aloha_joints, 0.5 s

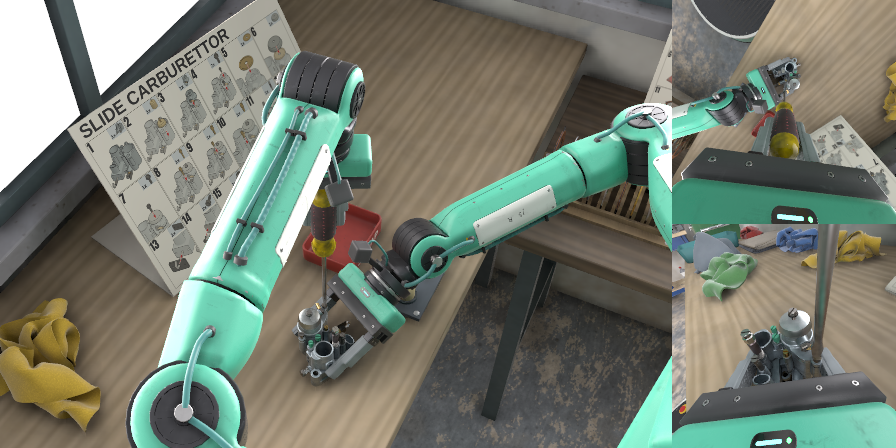R joints 73 52 -92 113 -81 21 -28, 561 -60 20, 26 85 -47, 96 -30 -1, 75. L joints 105 1 -79 73 99 -103 -157, 582 -106 258, 3 -2 -100, 77 63 1, 31. Torso joints 504. Base. Camera 139 433 1053, 40 -51 -76, -79 -61 -1
[1.828, 0.020, -1.377, 1.271, 1.736, -1.802, -2.734, 0.28, 1.275, 0.900, -1.601, 1.979, -1.408, 0.359, -0.486, 0.68, 0.504, 0.000, 0.000, 0.000]

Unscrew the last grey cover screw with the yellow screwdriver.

[1.819, 0.030, -1.373, 1.280, 1.736, -1.793, -2.734, 0.00, 1.274, 0.901, -1.601, 1.980, -1.410, 0.356, -0.490, 0.59, 0.504, 0.000, 0.000, 0.000]
